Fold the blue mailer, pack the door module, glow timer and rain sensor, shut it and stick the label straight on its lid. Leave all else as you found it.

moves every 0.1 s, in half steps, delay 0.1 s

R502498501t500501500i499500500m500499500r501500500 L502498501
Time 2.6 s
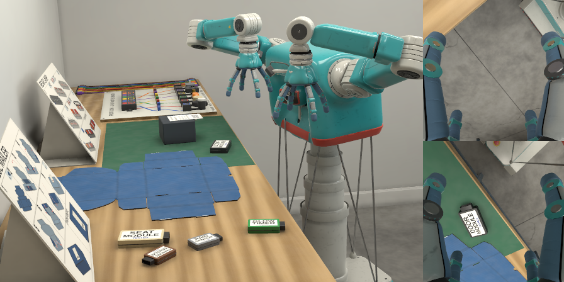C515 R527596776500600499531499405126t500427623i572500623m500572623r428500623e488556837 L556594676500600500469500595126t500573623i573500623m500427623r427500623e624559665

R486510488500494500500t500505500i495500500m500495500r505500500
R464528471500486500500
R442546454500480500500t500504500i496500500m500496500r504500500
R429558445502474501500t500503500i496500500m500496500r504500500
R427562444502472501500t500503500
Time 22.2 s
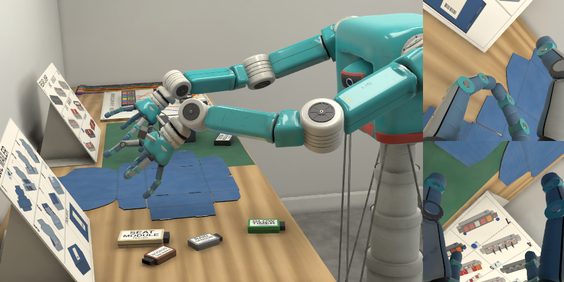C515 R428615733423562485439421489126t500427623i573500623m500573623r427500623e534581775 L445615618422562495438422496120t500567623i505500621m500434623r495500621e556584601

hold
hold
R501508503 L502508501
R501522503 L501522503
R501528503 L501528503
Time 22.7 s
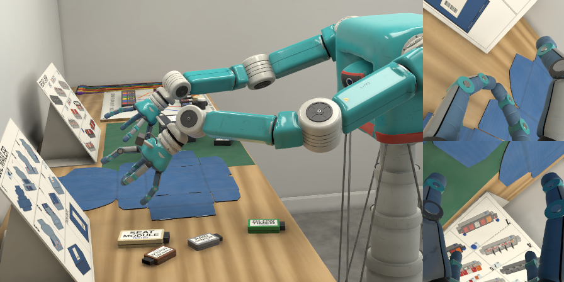C515 R428616733423562485440421488126t500427623i573500623m500573623r427500623e534582774 L444618618422562495438421496120t500567623i505500621m500434623r495500621e556585603

R501526503 L500526500
R502520501 L502520501
R503512499 L502512501
L502504501
R502504501
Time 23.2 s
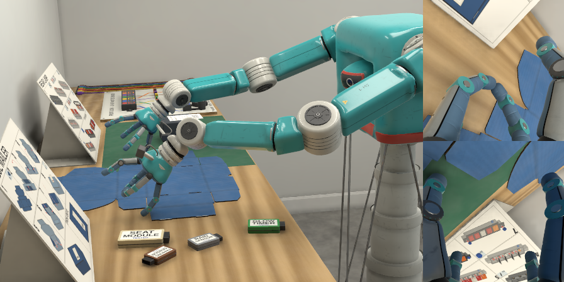C515 R428622733423562485440421488126t500428624i573500623m500573623r427500623e535583772 L444624618422562495438421496120t500567623i505500621m500434623r495500621e556586605

Rt500498499
hold
Rt500497499
Rt500496499 L500500500
L500502500
Rt500496498 L502504501
Rt500495498 L500506500
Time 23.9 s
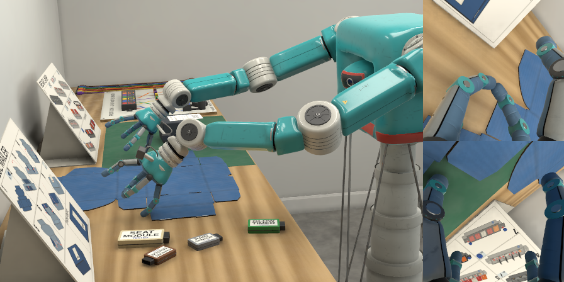C515 R428622733423562485439421488126t500429624i573500623m500573623r427500623e535583772 L444625618422562495438421496119t500567623i505500621m500435623r495500621e556587605

Lm500497499
Rt500495498 Lm500495498
Lm500492498
Rt500494497 Lm500490497
R503504499 L503502499
R509502494 L514502500m500490497
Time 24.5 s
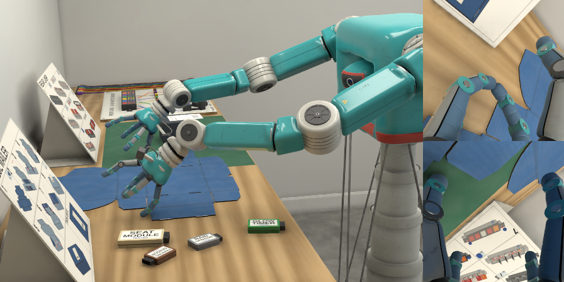C515 R428622733423562485439421488126t500429623i573500623m500573623r427500623e535583772 L444625619422562495438422496118t500567623i505500621m500436623r495500621e556587605

R519500486t500494497 L528500502499500497500
R532498481501502498500t500493497e508510520 L547502498501500488500m500490497
R546498482501502496500 L563506496502498479500m500490497
R561500488499502490500 L573508496503496473500
R574504494503504485500 L577510493503496471500m500491498
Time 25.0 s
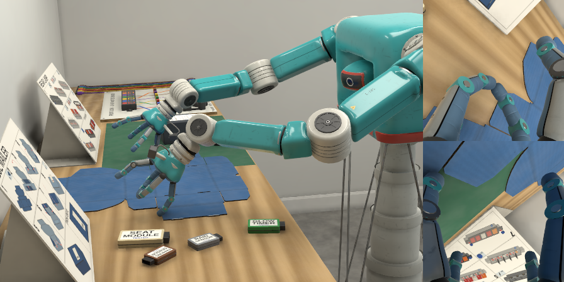C515 R435622729424564486437423488126t500425622i573500623m500573623r427500623e536585776 L454626618428569495431428495120t500567623i505500621m500434623r495500621e560589598

R581504494504504483500t500497499 L580512491502496468500m500492498
R584504493502502482500 L582516492503496466500m500494498e523510472
R583504495503502481500t500499500 L581516494505496467500m500496499e523512477
R583506495503502481500 L581516494504498469500m500498499
R578504495502504482500 L575514492503498471500m500498499
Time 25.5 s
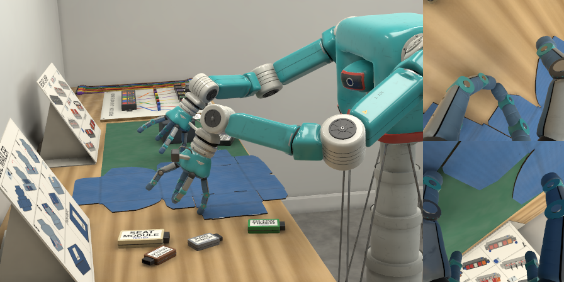C515 R457624728435576490425435488126t500424622i573500623m500573623r427500623e540590786 L475629617451587495413451491121t500567623i505500621m500433623r495500621e566591590

R573504496501504484500t500501500 L569514493503498473500m500499498
R565502496502502487500t500501501 L561512495503498478500
R560502497502502487500t500502501e507504512 L553508497502498479500
R550500497502502489500e505500511 L543506497501498484500m500497499
R543502497501500491500 L534504496501498488500m500498500
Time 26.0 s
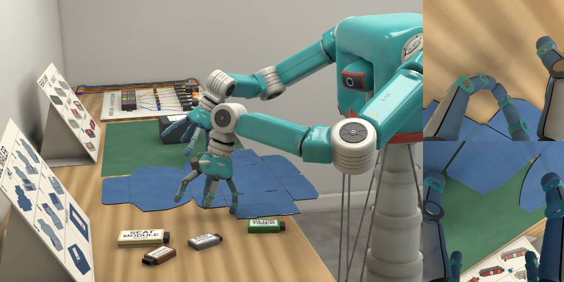C515 R475626726446584493417446489126t500427623i573500623m500573623r427500623e543593790 L492633615471596496405471488120t500567623i505500621m500434622r495500621e571592585

R533502498500500493500 L524502497501498491500m500500502
R524500499502500494500 L514500500m500503503
R513498499 Lm500505503
Lm500504503
Lm500502501
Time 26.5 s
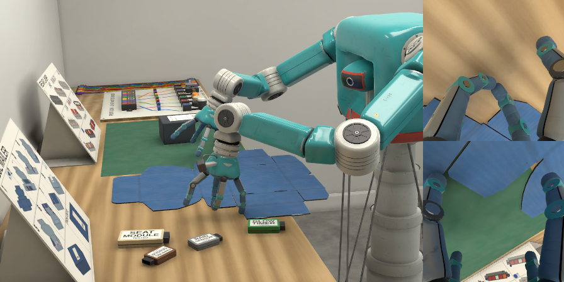C515 R482627726450587494414450488126t500427623i573500623m500573623r427500623e544594791 L496633615477597496404476487119t500567623i505500621m500435624r495500621e572592583

Lm500501500
R500494500t500504500i496500500m500496500r505500500 L500498500m500499498
R496480502t500512500i488500500m500488500r512500500 L498484506m500495496
R492464504499502502500i488500500m500488500r512500500 L497466515m500494495
R491456511492504509500t500510500i489500500m500489500r511500500 L508460534501500498500m500498499
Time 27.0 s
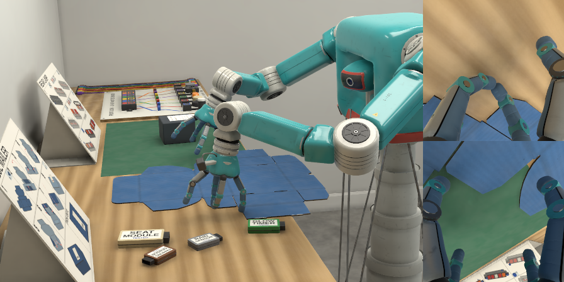C515 R481624726450586494414450488117t500435624i565500624m500565624r435500624e544594791 L496632616477597496404476487120t500567623i505500621m500434623r495500621e572592584

R490458515483506518500t500507500i496500500m500496500r504500500 L526470558502500494500m500501501
R487470523468510534500t500506500i496500500m500496500r504500500 L549486586502502487500
R486482529454516544500i496500500m500496500r504500500 L566496607502502482500e477494523
R487488534447518544500t500499500 L575502615502500482500e471474519
R485488533445514535500t500500499 L576502613502500482500e467470524
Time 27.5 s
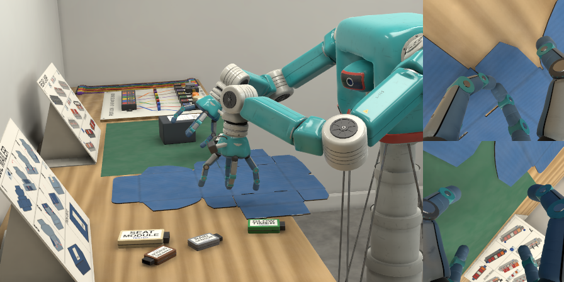C515 R476616732429566478430429513098t500445624i557500623m500557623r444500623e551598800 L507627636486599498402486488121t500567623i505500621m500433623r495500621e567591589

R483488532446508527500t500500499i496500500m500496500r504500500 L574504612505500482500e462466532
R482490531449504522500t500513500i479500499m500479499r521500499 L570510607504500483500e466482544
R484490523450500517500t500503500i494500500m500494500r506500500 L555516583501500488500
R488492511451494513500t500499500i504500500m500504500r496500500 L541526561500500493500
R492496490451486508500i511500500m500511500 L523530537502500497500
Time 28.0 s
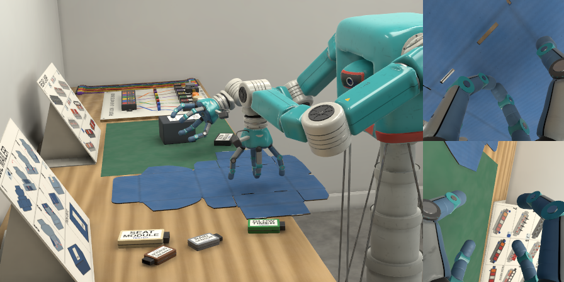C515 R472613739416534457446433551081t500450623i545500623m500545623r456500623e569609809 L525631663500600499401500488121t500567623i505500621m500433623r495500621e559586598

R494500472452478504500 L513530523502500497500
R497502462455474496500 L506522509
R497500462460470492500 L503514502499500502500
R496500466468470491500 L503506499497500508500
R493500474476474489500e420382519 L503500499498500513500t500504499
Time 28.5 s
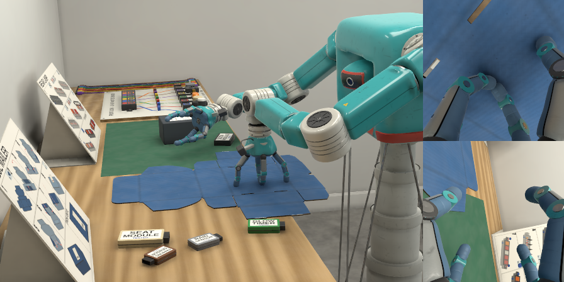C515 R470613730429512430433458561095t500446623i554500623m500554623r446500624e566603813 L528637667500600499401500487121t500567623i505500621m500433623r495500621e559590602

R494500477481474485500e426396496 L504498501498500518500t500507499m500501501
R497500476484472484500e432410479 L506496499496500524500m500502501
R498500482490476486500 L506496499497500527500t500502500m500503502
R501498491496488492500 L506498499496500524500t500496501m500504502
R503498495498496496500 L504498501498500518500t500494501m500505502
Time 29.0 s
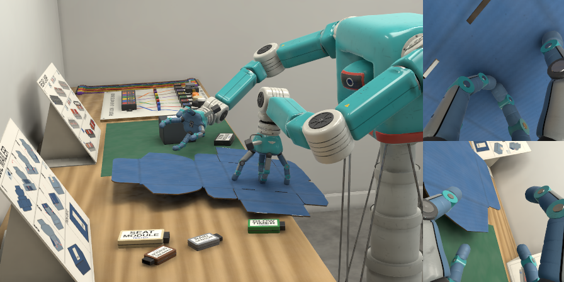C515 R469613724448508415416475549095t500446623i554500623m500554623r446500624e547576812 L528636667480598497403480488126t500573622i505500621m500433623r495500621e560590600

R504500498 L503500499m500506502
Lm500507501
Lt500501499m500506500
Lt500503499m500504500
Lt500506499m500505500
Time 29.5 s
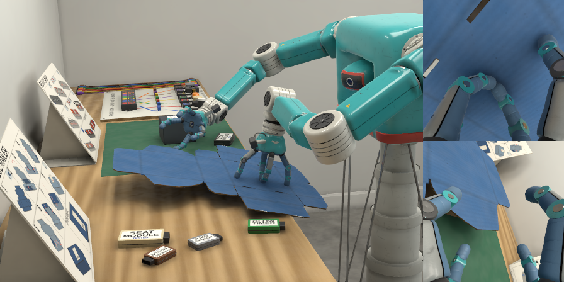C515 R469614724449508415416476548095t500446623i554500623m500554623r446500624e546577811 L529636667477597497403477488123t500570622i505500621m500434623r495500621e561591599

R499498497 Lt500501500
R498500474500492500500 Lt500496501m500505501
R496502449497482501500 Lm500505502
R491504427495476504500 Lt500496501m500505503
R491506420495474504500 L497502498499500497500m500506504
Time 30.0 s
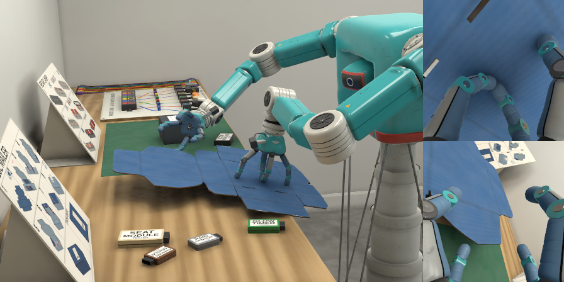C515 R469614716456507410412476541095t500446623i554500623m500554623r446500624e543576806 L529636667477597497403477488122t500569623i505500621m500434622r495500621e561591599

R493504428496476502500 L495508497500500486500t500500501
R497498447498482503500 L495514497502498475500t500503499
R508484470503484514500 L495520497502498468500t500507499
R523466487506484528500 L497526498502500468500t500509497m500505500
R538452494509480540500r502500500 L498526499503502478500t500508497i496500498m500502499
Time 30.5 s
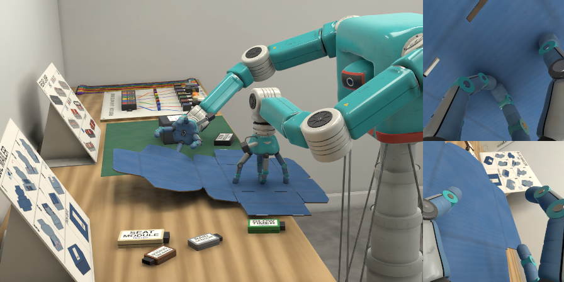C515 R470612702475504403409465522095t500446623i554500623m500554623r442500623e535575790 L528637667500600499401499487123t500573623i505500621m500436625r495500621e559590602

R547448498510476546500r504500500 L499524497501502488500t500507497m500497497
R552448501510474550500r505500500
R556452506509476552500r506500501 Lt500487503i495500499m500497500r504500499
R561460510509476552500r507500501 Lt500481504i492500498m500499501r506500499
R565466510509476552500 Lt500480504i491500498r508500498
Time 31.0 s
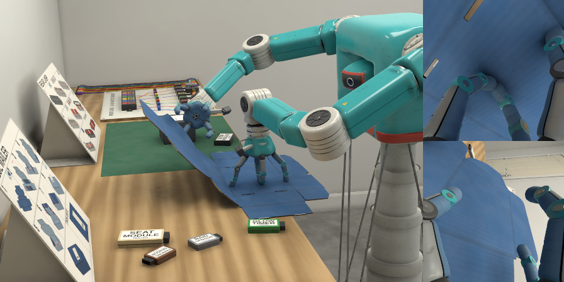C515 R484602703492505400428430502095t500446623i554500623m500554623r442500622e536568798 L527637667503600499401503488126t500575621i505500620m500433623r496500620e558590603

R565474510509476552500r507500501 Lt500480502r509500497
R565480510508478553500r507500501 Lt500486503i490500496m500501500r511500495
R567488511508480553500r507500501 Lt500494504i488500495r510500495
R565498510507482550500
R537500506504490529500 Lt500508499i497500498r502500498
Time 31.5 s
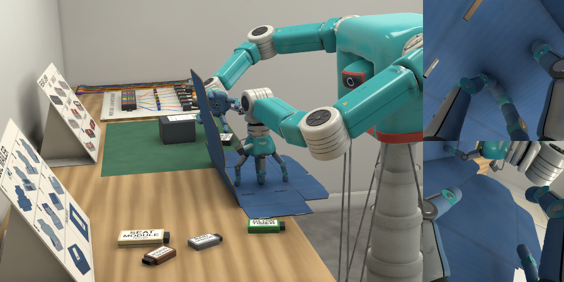C515 R504598707508514401475404485095t500446623i554500623m500554623r446500623e542561810 L527637667501600499401501488115t500563625i504500623m500434623r496500622e558589603

R501500498501498503500 Lt500515496
R456500490495508468500 Lt500520492
R425504483492518440500r502500500 Lt500521490i497500497
R410516480492526430500r501500500 Lt500516491i494500497r505500498
R410526480490530428500r499500500 Lt500497501i492500496r507500497
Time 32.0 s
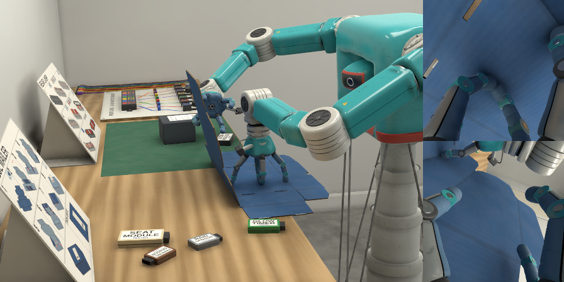C515 R494598705503509400452413491095t500446623i554500623m500554623r449500623e540563806 L527637667503600499401503488126t500582618i505500620m500434623r496500620e558590603

R415538484489532430500r498500500 L506514494t500485506i489500495r508500496
R421546488490532433500r497500500 L507504490501500498500t500475508i490500496r510500496
R445538492493526450500 L507486478501500503500t500485505i491500497
R469520496496516471500r498500500 L509466461499500504500t500488504i494500498r508500497
R488506499r498500500 L511462423501500503500t500498502i496500498r504500498
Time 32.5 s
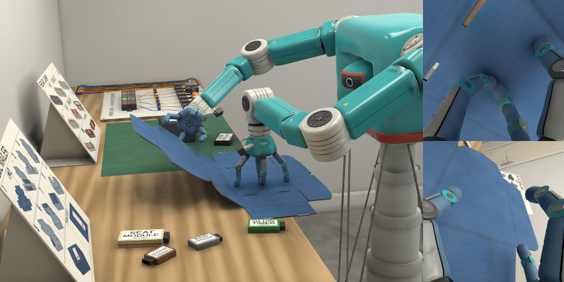C515 R474608701482504402413452514095t500446623i554500623m500554623r447500623e535572793 L528634663501600499401501488116t500564624i505500622m500434623r496500622e560588598

L513472384t500503500i497500498r503500498
L515486356502500501500t500505498r502500498
L516490350
L516498361
L514504379i497500498
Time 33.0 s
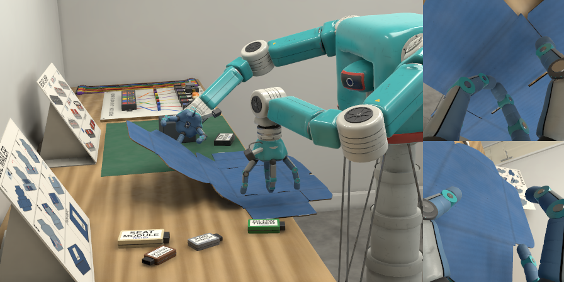C515 R473608701481504402413453515095t500446623i554500623m500554623r445500623e535572792 L531631631500600500401500488120t500567623i505500622m500434623r495500622e573583576

L512514414498500499500
L507520447
L504514476
Rr500500499 L503504492
hold
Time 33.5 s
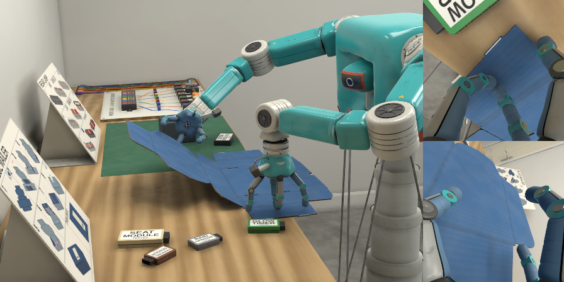C515 R473608701481504402413453515095t500446623i554500623m500554623r445500623e535572792 L533635614501600500401501488120t500567623i505500622m500434623r495500622e586579564

hold
hold
R498498482500496500500r500500501 L509500497499496502500
R497496469500490500500 L517506492499492502500
R505490474501490506500 L517514492500492500500
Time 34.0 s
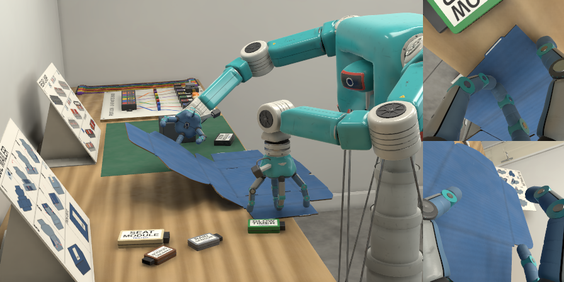C515 R473608699483504402412453513095t500446623i554500623m500554623r445500623e535573791 L534635613500600499401500486120t500567623i505500622m500434623r495500622e586579564

R514486493503492514500 L512518493502496497500
R532474507503486528500r501500500e501476517 L507518497502498494500
R550462512505478542500e502466530 L506522499
R559462513505476549500 L506524499501500496500i495500497r506500497
R563468513506476552500 Li492500496r508500496
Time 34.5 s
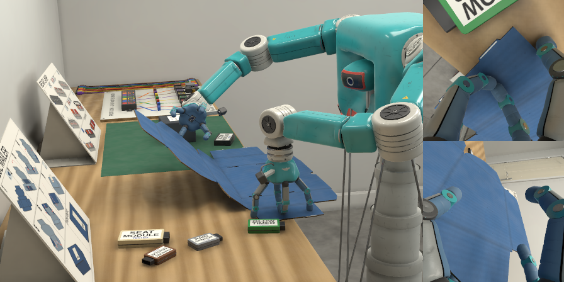C515 R481602699496505400426433499095t500446623i554500623m500554623r445500623e534568791 L535637612502600501401502483120t500567623i505500621m500434623r495500621e588580564

R565474515506476552500 Li490500495r511500495
R568476514505478554500r502500500 Lt500504499i490500496m500501500r510500496
R569484515505480554500 L506522499t500507499i491500498r509500498
R568494517505482554500 Li492500499
R567504516505482554500r503500500 Lt500497501i497500499r502500499
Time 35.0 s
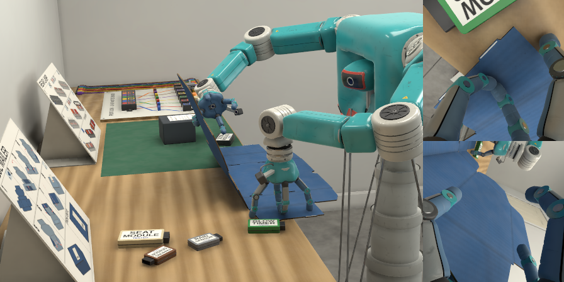C515 R500597703511512401469406485095t500446623i554500623m500554623r444500623e538561803 L535637613503600501401503483125t500573622i505500621m500434623r496500621e588580564

R564510516507482555500r504500500 Li495500497r503500497
R562514515508482553500 Li494500496r505500496
R560518514509482554500r505500500 Li492500496r507500496
R557524516512482554500 Lt500501499i491500496m500500501r509500496
R554528517516482552500 Lt500504499m500501501r510500497
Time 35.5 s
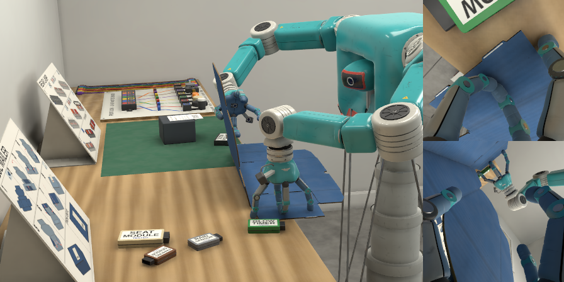C515 R517602708516527405522405477095t500446623i554500623m500554623r444500623e544559813 L536638613503600501401503483123t500570623i504500620m500433623r495500620e588580564

R549530516520482549500r504500501
R547532517521480548500 Lt500499501i498500500m500503501r505500500
R541534518524478547500 Lt500496501i498500500m500504501r506500500
R537536517529476543500 Lt500495501m500505501r507500499
R532534517534476539500t500499500 Lt500497500m500505500r508500498
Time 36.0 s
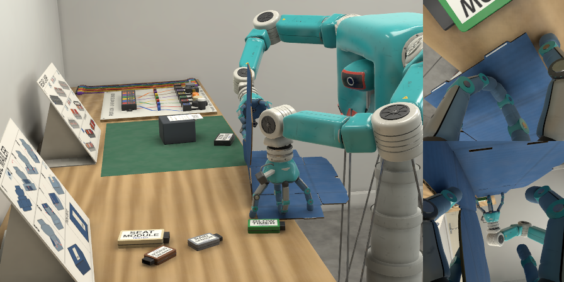C515 R530612714515552416566431469095t500446623i554500623m500554623r444500623e546550817 L536637613503600501401503483123t500570623i504500620m500433623r497500620e588580564

R528530516534478535500 Lt500501499m500505500r508500497
R515516510523486520500r506500501 Lt500501500r508500497
R500502500506498502500
R483482486484512477500t500498500
R463462476465526455500r506500501
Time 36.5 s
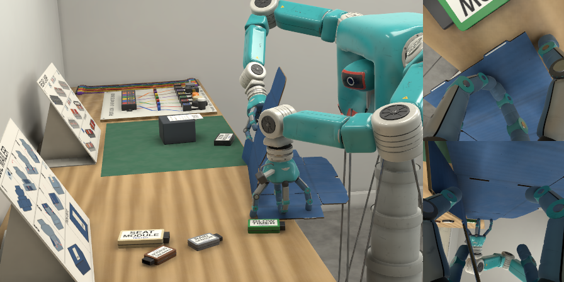C515 R534617716513567427579449467095t500446623i554500623m500554623r445500623e543536809 L536637613503600501401503483119t500570623i505500621m500437623r497500621e588580564

R445450471459532439500
R433446467462534431500
R424448466468532426500e488550485 Lt500498500i497500499m500496500r500500499
R420454468475530423500r501500500 Lr500500498
R413464468481528420500t500500501r500500499 Lm500497501
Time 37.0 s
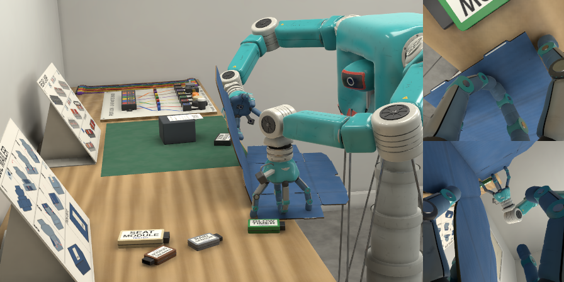C515 R518603708517530406524406475097t500444623i554500623m500554623r449500624e545556814 L536637613503600501401503483119t500569623i505500620m500436623r497500620e588580564

R408474472486526421500t500501500r499500499 Lt500502500r502500500
R404484482490524421500r498500499 Lt500505499i496500500
R405496499493524428500r497500500 Lt500504500i494500500m500498501
R417504541495522443500r497500500 Lt500505499i496500500m500497500r504500500
R436506585497516464500r497500500 Lt500504499m500497499r506500499
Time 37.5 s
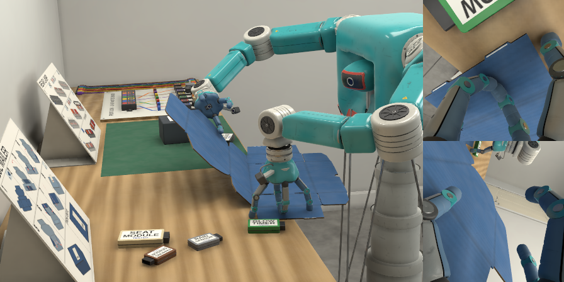C515 R493598705508509401453413488096t500445623i554500623m500554623r447500623e537561802 L536637613504600501402504483126t500573622i503500620m500434624r495500620e588580564

R464502615501506488500 L504522498i496500499r508500499
R497498623501496510500r499500500 L504518498t500496501i495500498m500498498
R544500611498490535500 L503502502499500502500t500492502i498500499m500502500r503500499
R587504589494486556500 L502482508498496503500m500502500r503500498
R621506574490486568500 L497466527499486504500i497500498r502500497
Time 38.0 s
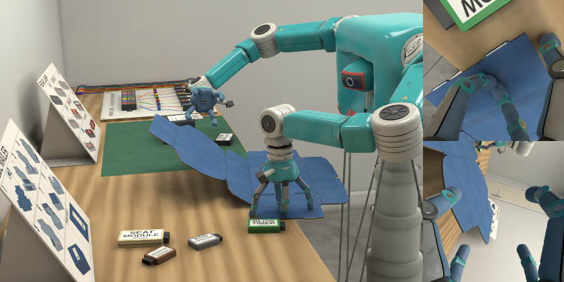C515 R493599735508508401459410489096t500445623i554500623m500554623r445500623e545561814 L536637613502600501402502483124t500570623i506500622m500433623r496500622e588580564

R639508569489486574500e588484585 L489458548498470506500r503500498
R646512566489484577500 L480470576498444503500r503500498
R645518561489484577500 L472486592500424500500
R637540553488488576500 L470492603500414500500r503500498
R630566546484490574500 L470492605500412500500e432514580
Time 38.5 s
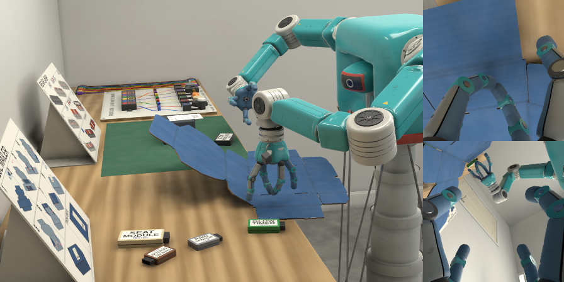C515 R533605754515506401534406499096t500445623i554500623m500554623r445500623e573557838 L530630634500600499425499434121t500568623i505500621m500434623r495500621e573586577

R621586538480492569500 L470492605502412501500e432490577
R609600527480496562500 L469496600501414503500e439490577
R582610500485498550500 L472504585500430500500
R548612472491498539500 L474508567500452500500
R523616448494498527500 L477518549500474500500
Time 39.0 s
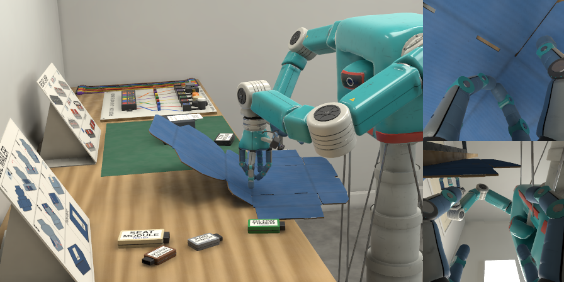C515 R557629758516500401573433512096t500445623i554500623m500554623r445500623e581568840 L523630656500600499479499402121t500568623i505500621m500434623r495500621e561585593

R510614439498498521500 L479524534
R504602440498500518500e482596445 L487516520
R503586449498500513500 L494506508
R503552471502500508500r502500500 L499502502t500500499
Rr506500501 Lt500502499
